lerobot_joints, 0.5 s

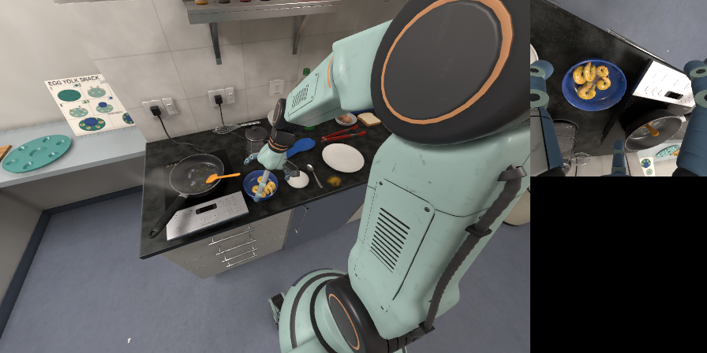R joints 2 9 119 23 48 -103, 401 58 148, 2 28 -96, 8 96 28, 142, tips 0 -93 140, 81 46 140, -81 47 140. Torso joints 310. Base. Head -20 52. Camera 40 184 646, 58 -21 -78, -34 -94 0
{"j1.pos": 1.9, "j2.pos": 9.4, "j3.pos": 119.2, "j4.pos": 22.8, "j5.pos": 47.6, "j6.pos": -102.9, "grip.pos": 100, "thumb_x.pos": 0.0, "thumb_y.pos": -93.4, "thumb_z.pos": 139.8, "index_x.pos": 80.6, "index_y.pos": 46.5, "index_z.pos": 139.8, "middle_x.pos": -80.6, "middle_y.pos": 46.6, "middle_z.pos": 140.1, "t1.pos": 309.6, "forward.pos": 0.0, "left.pos": 0.0, "turn_left.pos": 0.0, "pan.pos": -20.1, "tilt.pos": 51.6}

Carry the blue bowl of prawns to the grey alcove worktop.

{"j1.pos": -6.1, "j2.pos": 17.3, "j3.pos": 108.5, "j4.pos": 0.2, "j5.pos": 48.5, "j6.pos": -85.1, "grip.pos": 100, "thumb_x.pos": 0.0, "thumb_y.pos": -93.3, "thumb_z.pos": 139.9, "index_x.pos": 80.9, "index_y.pos": 46.6, "index_z.pos": 139.6, "middle_x.pos": -80.8, "middle_y.pos": 46.8, "middle_z.pos": 140.0, "t1.pos": 309.6, "forward.pos": -0.1, "left.pos": -0.1, "turn_left.pos": 0.0, "pan.pos": -20.2, "tilt.pos": 51.6}
